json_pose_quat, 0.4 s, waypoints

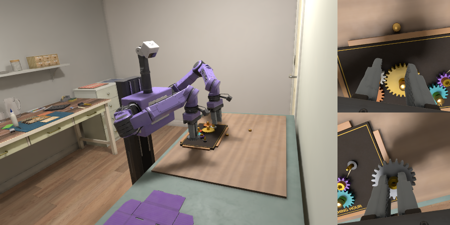R 484 -184 895, 0 0 -100, 1 -100 0, 16. L 514 42 890, 8 -2 -100, -16 -99 0, 38. Base. Camera 1012 -1064 1356, -58 76 -31, 81 57 -11
{"right": {"position": [0.484, -0.184, 0.895], "rotation": [0.001, -1.000, -0.004, 0.001], "gripper": 0.016}, "left": {"position": [0.514, 0.042, 0.890], "rotation": [0.005, 0.996, -0.082, 0.043], "gripper": 0.038}, "base": [0.000, 0.000, 0.000]}

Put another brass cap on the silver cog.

{"right": {"position": [0.503, -0.106, 0.884], "rotation": [0.000, -1.000, -0.022, -0.002], "gripper": 0.000}, "left": {"position": [0.617, 0.102, 0.890], "rotation": [0.007, 0.992, -0.078, 0.095]}}
